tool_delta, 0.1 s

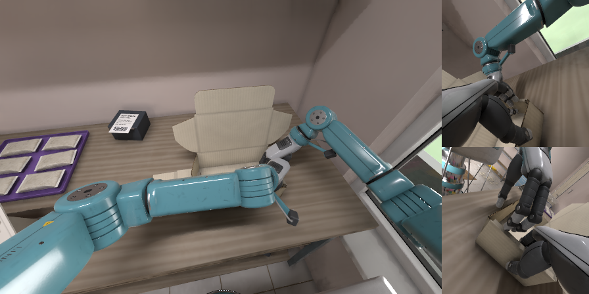R 177 520 367, 0 100 0, -99 0 -16, 5, tips 15 36 124, 21 57 125, 4 57 124. L 155 468 281, 12 98 16, -56 20 -80, 61, tips 15 -9 124, 22 -85 125, 4 -84 126. Base. Head -11 48. Camera 557, 0 74 67, 100 0 0

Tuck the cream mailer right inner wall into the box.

R500500500500500500495t502509497i500496499m500496498 L497498491496500506501t500500500i499499501m500501500 B500500500 E500500
